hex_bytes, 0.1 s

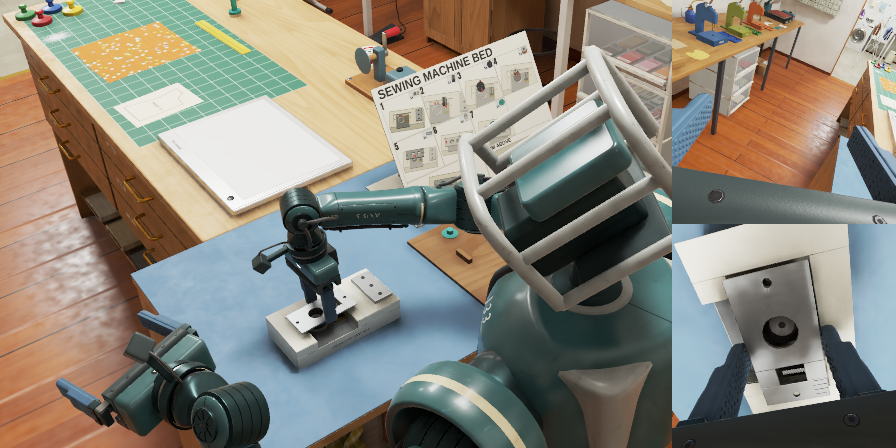R -104 1014 1102, 8 100 -2, -54 6 84, 58. L -311 678 675, -76 17 63, 63 -7 78, 110. Base. Camera 1082, -5 60 80, 100 8 0

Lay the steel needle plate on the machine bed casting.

8017FB810800800800910800800800800800800000800800800
